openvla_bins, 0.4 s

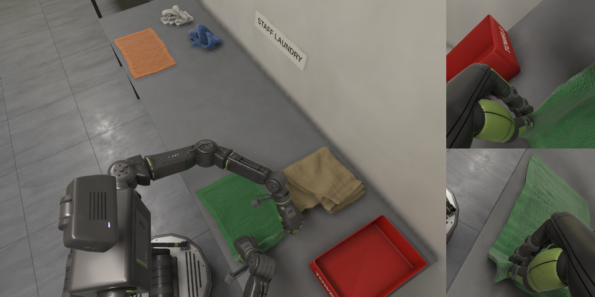R 72 396 1055, 7 58 81, -43 -72 55, 0, tips 14 36 125, 21 50 126, 5 50 125, -12 47 122, -27 49 109. L 247 314 1097, 10 61 78, -49 -66 58, 0, tips 16 -36 125, 22 -52 126, 8 -50 127, -13 -47 121, -28 -49 109. Base. Camera 1166, -4 -53 -85

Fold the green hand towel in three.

123 115 127 121 132 128 0 128 128 128 128 128 128 128 128 128 128 128 128 128 128 128 121 116 127 123 131 128 0 128 128 128 128 128 128 128 128 128 128 128 128 128 128 128 128 128 128
